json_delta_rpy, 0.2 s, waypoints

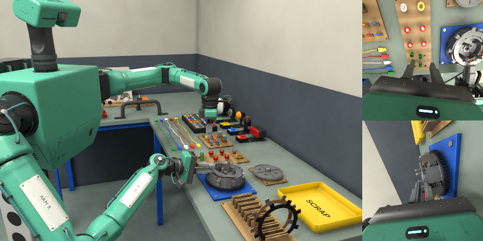R 582 161 81, 84 51 -18, -16 -9 -98, 12. L 542 341 145, 0 0 -100, 27 -96 0, 40. Base. Camera 714 -750 585, -25 91 -33, 97 26 0

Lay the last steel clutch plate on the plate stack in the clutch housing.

{"right": {"position": {"x": -14.3, "y": -28.6, "z": 8.5}, "rotation": {"roll": -4.5, "pitch": -2.2, "yaw": 1.6}}, "left": {"position": {"x": 0.1, "y": 0.0, "z": 0.2}, "rotation": {"roll": 0.1, "pitch": -0.2, "yaw": 0.0}}, "base": {"forward": -0.2, "left": -0.1, "turn_left": 0.0}}
